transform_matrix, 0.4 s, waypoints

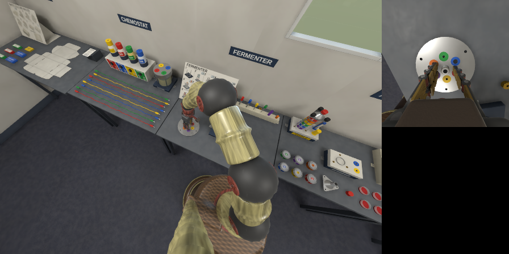R 450 419 810, -1 0 -100, 98 -21 -1, 42. Base. Camera 34 223 1721, 40 17 -90, 40 -92 0
matrix: 0.209 0.978 -0.006 0.450 0.978 -0.209 -0.003 0.419 -0.004 -0.005 -1.000 0.810; gripper: 0.042
base: 0.000 0.000 0.000

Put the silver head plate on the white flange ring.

matrix: 0.201 0.980 -0.005 0.450 0.980 -0.201 0.001 0.419 0.000 -0.006 -1.000 0.808; gripper: 0.002
base: 0.000 0.000 0.001
